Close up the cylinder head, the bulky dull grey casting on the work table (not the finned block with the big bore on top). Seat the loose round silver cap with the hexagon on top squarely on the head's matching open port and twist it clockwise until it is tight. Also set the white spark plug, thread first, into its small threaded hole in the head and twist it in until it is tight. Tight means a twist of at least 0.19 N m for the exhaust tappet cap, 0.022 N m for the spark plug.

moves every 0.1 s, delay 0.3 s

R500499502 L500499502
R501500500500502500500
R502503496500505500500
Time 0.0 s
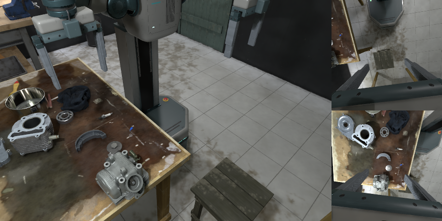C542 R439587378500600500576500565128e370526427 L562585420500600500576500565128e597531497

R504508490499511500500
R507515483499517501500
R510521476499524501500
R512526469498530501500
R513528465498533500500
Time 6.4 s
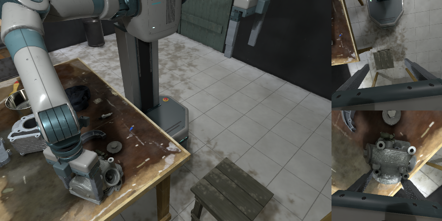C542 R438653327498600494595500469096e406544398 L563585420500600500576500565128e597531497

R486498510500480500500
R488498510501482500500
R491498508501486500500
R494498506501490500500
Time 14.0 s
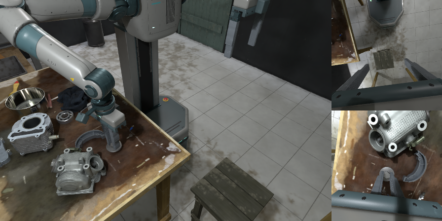C542 R452653372500600500422500562021e384547407 L562585420500600500576500565128e596531497

R501467484502475515500
R501472482503470517500
R501476480505468518500
R501478479506467518500
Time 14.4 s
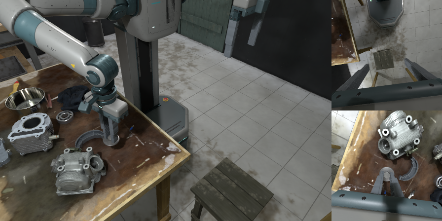C542 R452642369491600500413492549021e387542407 L562585420500600500576500565128e597531497

R501483479508468518500
R501489479509468519500
R501496480511469519500
R502500479512470519500
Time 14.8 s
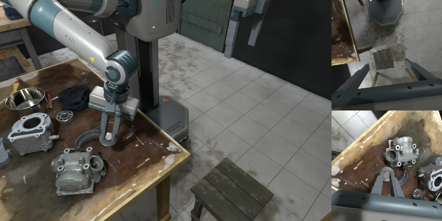C542 R452633361468595498406468506021e409530401 L562585420500600500576500565128e597531497

R501503480514471519500
R500505480515473518500
R497508483513477516500
R493510487511483512500
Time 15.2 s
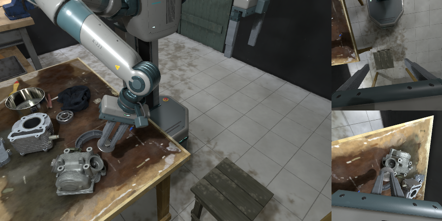C542 R453633353447585496420449467021e428530396 L562585420500600500576500565128e597531497

R489513492507489508500
R487514496504494504500
R489512498
R492508499
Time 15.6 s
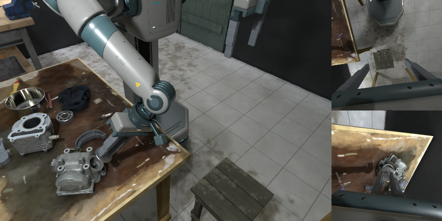C542 R451637348435576494440444443021e439535394 L562585420500600500576500565128e596531497

R496503501
hold
hold
hold
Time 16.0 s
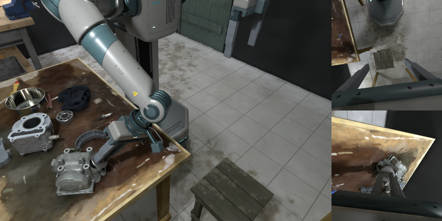C542 R448641347434575494442444441021e438538393 L562585420500600500576500565128e597531497

R498500501
R496503500
R494505500
R494505501
R495504501
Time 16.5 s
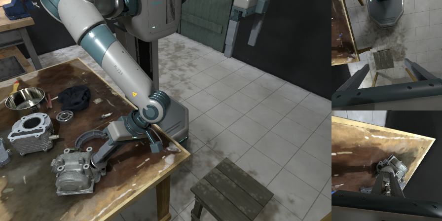C542 R447641347434575494442444441021e438538393 L562585420500600500576500565128e597531497

R497503501
R497502501494506500500
R497502501484517499500
R498502501475528498500
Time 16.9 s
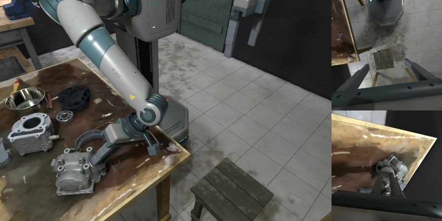C542 R446643347434575494442444441021e437539392 L562585420500600500576500565128e597531497

R498501501470534497500
R498501501468535497500
R498501501468536497500
R498501501468536497500
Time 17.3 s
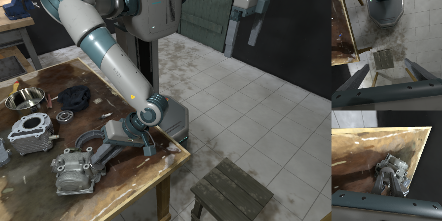C542 R446643347434575494429435473021e438539393 L562585420500600500576500565128e596531497

R498501501468536497500
R499500501468536497500
R498500501468536497500
R498501501468535497500
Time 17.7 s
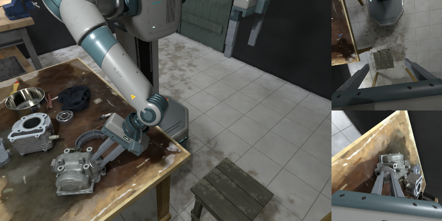C542 R446643347434575494427438530021e439538393 L562585420500600500576500565128e596531497

R498501501468535497500
R498500501468535497500
R498500501468536497500
R498500501468536497500
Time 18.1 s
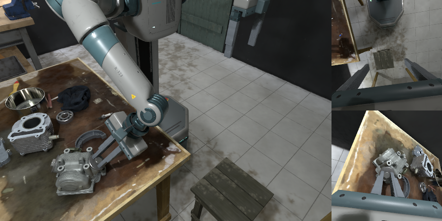C542 R446643347434575494445458572021e440537393 L562585420500600500576500565128e596531497

R498500501468536497500
R498500501468536497500
R498500501468536497500
R498500501468536497500
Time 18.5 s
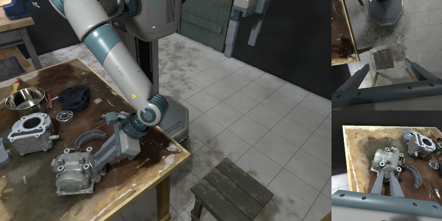C542 R446643347434575494487497599021e442535393 L562585420500600500576500565128e596531497

R498501501468536497500
R498500501468535497500
R498500501468535497500
R498501501468535497500
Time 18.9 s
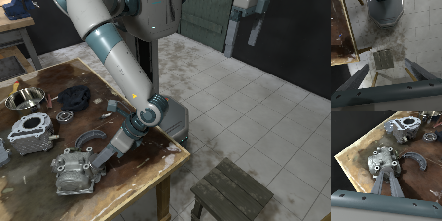C542 R446643347434575494530534589021e444534394 L562585420500600500576500565128e596531497

R498501501468536497500
R498500502468536497500
R498500502468536497500
R498501502468536497500
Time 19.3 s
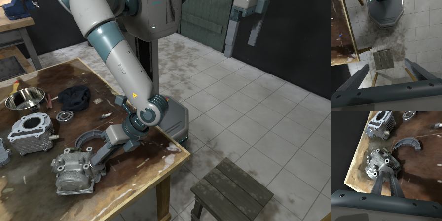C542 R446643346434575494562559551021e446533394 L562585420500600500576500565128e596531497

R498501502468536497500
R498501502468536497500
R498501502468536497500
R498500502469536497500
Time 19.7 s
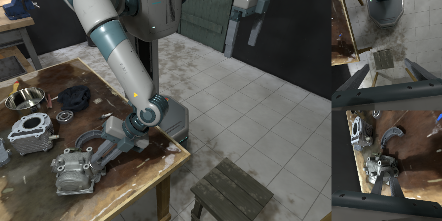C542 R446643346434575494575566496021e449532395 L562585420500600500576500565128e596531497

R498501502469535496500
R498501502468535497500
R499501501468536497500
R499501501468536497500
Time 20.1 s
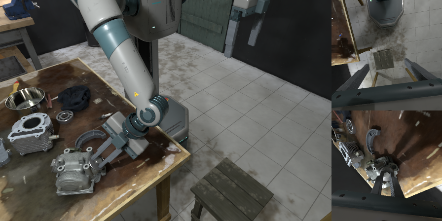C542 R445643346434575494564552443021e451530396 L562585420500600500576500565128e596531497

R498501501468536496500
R498501501471533497500
R498501501480523498500
hold
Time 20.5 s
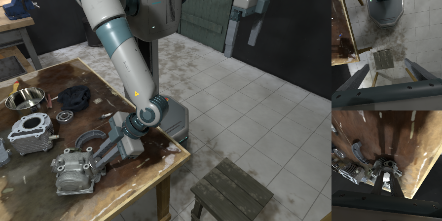C542 R445643347434575494532520407021e453530396 L562585420500600500576500565128e596531497

hold
hold
R500499501
R501498501
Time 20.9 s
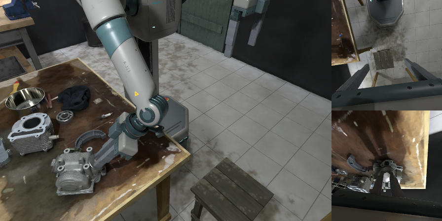C542 R445643347434575494513503401021e453530396 L562585420500600500576500565128e596531497

Re495504498
Re494505498
hold
hold
L500499502
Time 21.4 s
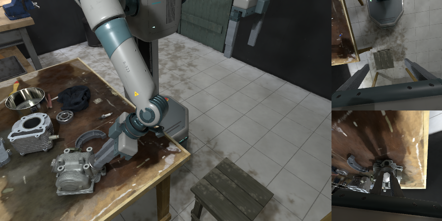C542 R445643347434575494513503401021e452530396 L562585419500600500576500565128e596531497

hold
R501498501499500499512
hold
R500498502
hold
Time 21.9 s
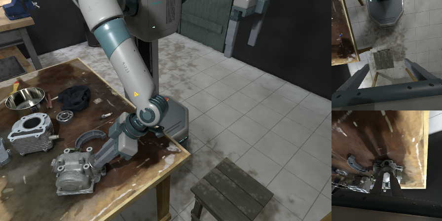C542 R445643347434575494513503401021e452530396 L562585420500600500576500565128e596531497

R499499502503497501500e497507497
R500499502516483502500e479518492
R500499502530466503500e463527489
R499499501540454504500e464528490
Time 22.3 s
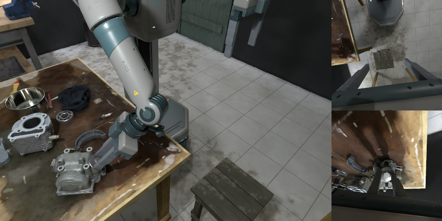C542 R446643346435575493513502401033e451530396 L562585420500600500576500565128e596531497

R498499501544450504500
R499498501545449504500 L501499502
R501498501545448504500
R501499502545448504500
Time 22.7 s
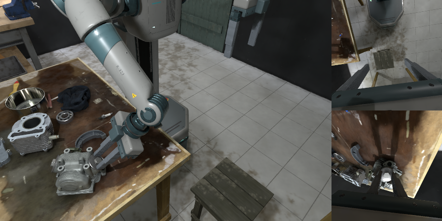C542 R446643347434575494549536421033e439537393 L562585420500600500576500565128e596531497

R500499502545448504500
R499499501545448505500
R499499501545448505500
R500499501545449504500
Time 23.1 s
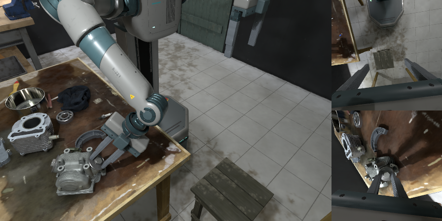C542 R446643347435575494575564482033e437539393 L563585420500600500576500565128e597531497

R500498502545449504500
R500498501544449504500
R500498501543450504500e505502499
R500499501544450504500
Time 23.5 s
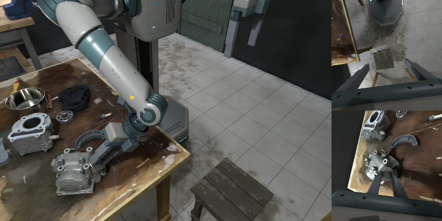C542 R446643347434575494552551568033e436540392 L562585420500600500576500565128e596531497

R500498501544449504500
R500499502545448504500
R500499502545448504500
R500499501545448504500
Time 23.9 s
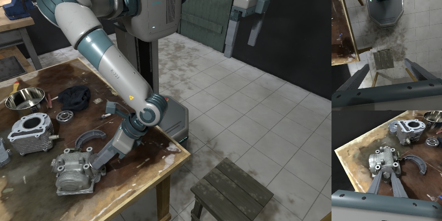C542 R446643347434575494496504600033e436540392 L562585420500600500576500565128e597531497

R500498501543450504500
R499498501531464503500
hold
R500499502505494501500
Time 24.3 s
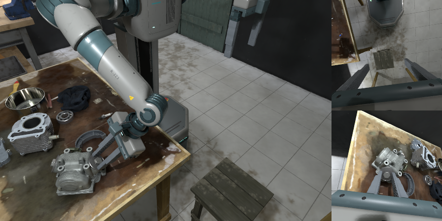C542 R446643347434575494441454567033e435541392 L562585420500600500576500565128e597531497

R500499502501499500482
hold
hold
hold
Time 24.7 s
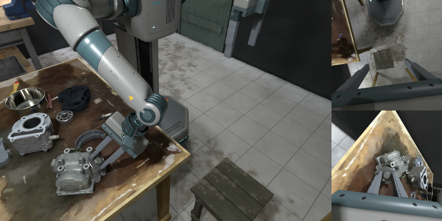C542 R445643347434575494429441540033e435541392 L562585420500600500576500565128e597531497

R500498501498502500500
R500498501486516499500
R500498501471533497500
R500498501460546496500
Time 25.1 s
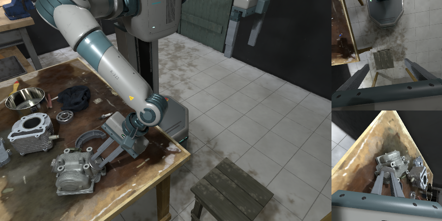C542 R446643347434575494430441540021e435541392 L562585420500600500576500565128e597531497

R500498501456550496500
R500498501455551496500
R500498501454552496500
R500498501454552496500
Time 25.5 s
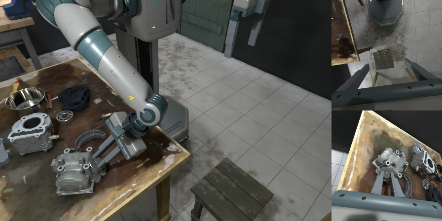C542 R446643347434575494458470586021e435540392 L562585420500600500576500565128e597531497

R500498501454552496500
R500498501454552496500
R500498501454551496500
R500498502455551496500
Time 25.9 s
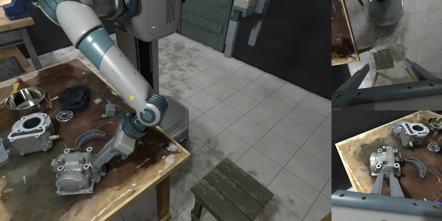C542 R446643347434575494518524595021e437539392 L562585420500600500576500565128e596531497

R500498502455551496500
R500498502454552496500
R500499502454552496500e506500500
R500499502454552496500
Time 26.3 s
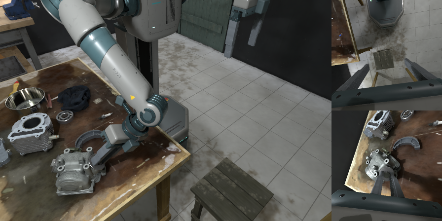C542 R445643346434575494566562542021e439538393 L562585420500600500576500565128e596531497

R500499502454551496500
R500499502454551496500
R500499502454551496500
R500499502455551495500
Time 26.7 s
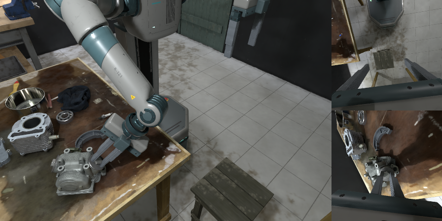C542 R445643346434575494573562470021e440537393 L562585420500600500576500565128e597531497

R500499501456550495500
R500499501468536497500
R500499501483519498500
hold
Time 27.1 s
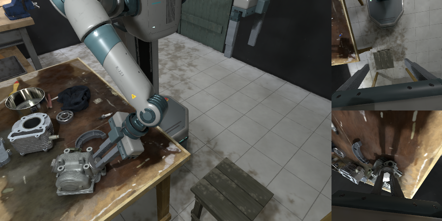C542 R445643347434575494535524410021e442535393 L562585420500600500576500565128e597531497

hold
hold
R500499501500500500512
hold
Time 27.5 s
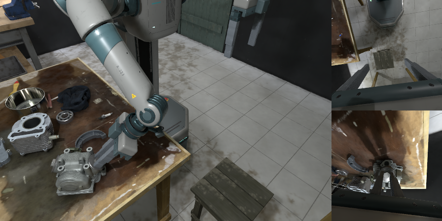C542 R445643347434575494512503401021e444535394 L562585420500600500576500565128e596531497

hold
hold
R500498502501498500500
R500498502513484501500e488512496
R500498502528467502500
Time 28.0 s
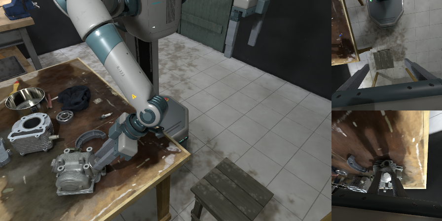C542 R445644346434575494512503401033e444535394 L562585420500600500576500565128e597531497

R499499501540455503500
R500498501544450504500
R500498501545449504500
R500498502545448505500
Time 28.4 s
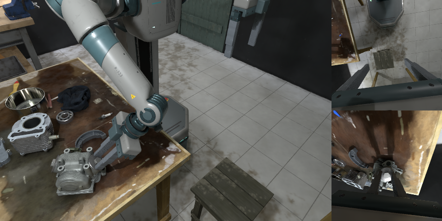C542 R445643347434575494542529414033e439537393 L562585420500600500576500565128e596531497

R500499502545448504500
R500499501545448504500
R500499501545449504500
R500499501545448505500
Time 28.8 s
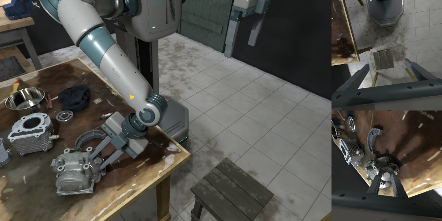C542 R445643347434575494573561469033e438538393 L562585420500600500576500565128e597531497

R500499502545448505500
R500498502545448504500
R500498501544449504500
R500498501544450504500
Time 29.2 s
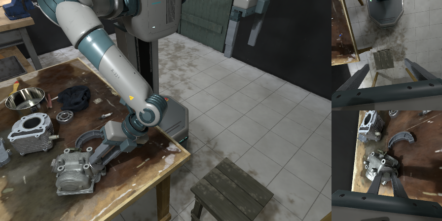C542 R445644347434575494558556559033e436540392 L562585420500600500576500565128e597531497

R500498501544450504500
R500498501544449504500
R500499501544449504500
R500499502545448504500
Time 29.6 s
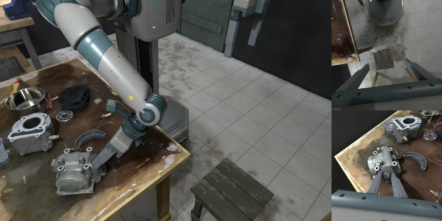C542 R445643347434575494512519597033e435540392 L562585420500600500576500565128e597531497

R500499502545448505500
R500498501544449504500
R500499501532463503500
R500499501518480501500
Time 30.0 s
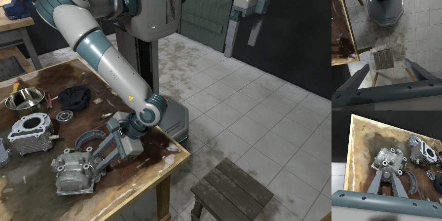C542 R445643347434575494447460575033e434542392 L562585420500600500576500565128e597531497

hold
R500498502501498500482
hold
R500498501499500500500
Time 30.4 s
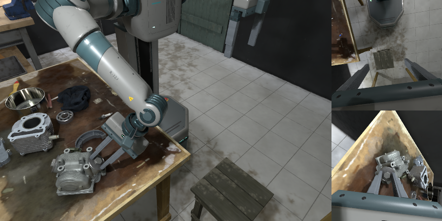C542 R445644346434575494429441540033e434542392 L562585420500600500576500565128e597531497

hold
R500498501498501500500
R500498501487514499500
R500498501473531498500
R500498501461545497500
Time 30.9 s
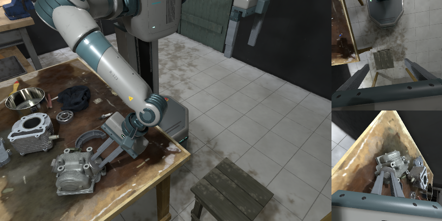C542 R445644347434575494429442540021e434542392 L562585420500600500576500565128e597531497

R500498501456550496500
R500498501454552496500
R500498501454552496500
R500498501454552496500
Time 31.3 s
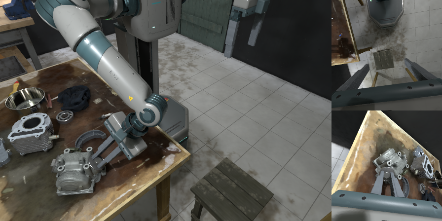C542 R445644347434575494450463578021e435541392 L562585420500600500576500565128e597531497

R500498501455551496500
R500498501455551496500
R500498501455552496500
R500498501454552496500
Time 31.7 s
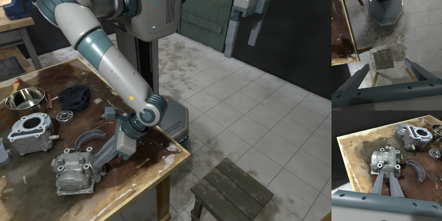C542 R445644347434575494509516598021e436540392 L562585420500600500576500565128e597531497

R500498501454552496500
R500498501454552496500
R500498501454551496500
R500498501454551496500
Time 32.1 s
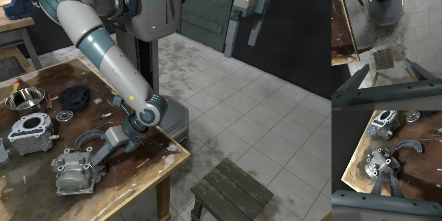C542 R445644347434575494561558553021e438539393 L562585420500600500576500565128e597531497

R500498501454551496500
R500498501454551496500
R500498501454551496500
R500498501454551496500
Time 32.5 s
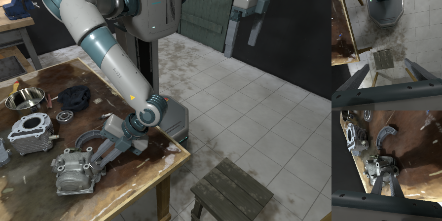C542 R445644347434575494575564483021e439537393 L562585420500600500576500565128e597531497

R500498501455550496500
R500498501467537497500
R500498501481521498500
hold
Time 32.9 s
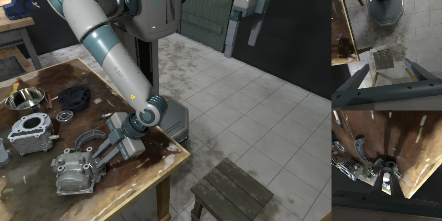C542 R445644347434575494537525410021e442535393 L562585420500600500576500565128e597531497

hold
hold
R500498501500499500512
hold
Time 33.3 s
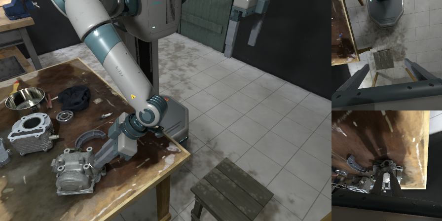C542 R445644347434575494512503401021e443535394 L562585420500600500576500565128e596531497

hold
hold
R500499502501499500500
R500499502512487501500
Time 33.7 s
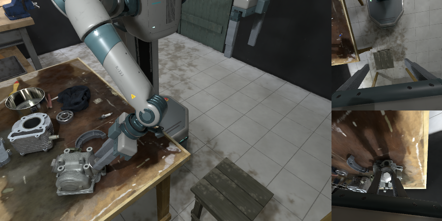C542 R445643346434575494513503401033e443535394 L562585420500600500576500565128e597531497

R500499502526470502500
R500499501537457503500
R500499501542452504500
R500498501543451504500
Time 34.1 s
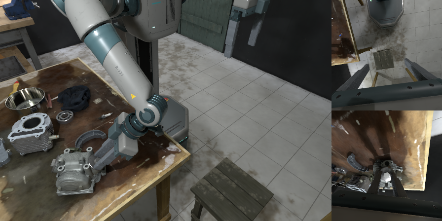C542 R445644347434575494527515405033e442535394 L562585420500600500576500565128e597531497

R500498501543450504500
R500498502543450504500
R499499502543450504500
R500499502543450504500
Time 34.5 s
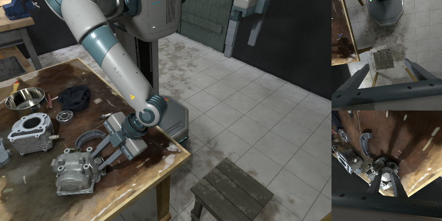C542 R445644346434575494569556454033e440537393 L562585420500600500576500565128e597531497

R500499501543451505500
R500498501543451505500
R500498501543450505500
R500498501544450504500
